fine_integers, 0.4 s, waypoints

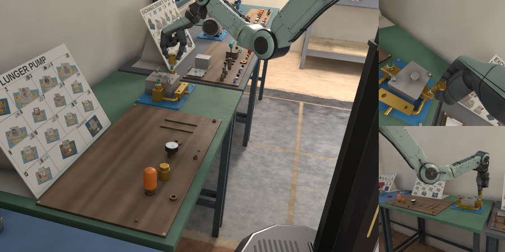R 556 -448 937, 0 2 -100, 96 -27 -1, 13, tips 20 33 148, 21 77 150, 8 54 76, -13 51 67. Base. Camera 496 1088 1458, -2 -88 -48, -100 -1 6
55610,-44825,93663,-24865,-18906,-148,1312,1973,3312,14832,2064,7661,14972,846,5406,7595,-1341,5093,6738,0,0,0

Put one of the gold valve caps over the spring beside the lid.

55541,-44731,91864,-24948,-18930,-117,0,2141,4866,14438,2242,6298,14548,845,5421,7607,-1339,5097,6731,-18,0,-2
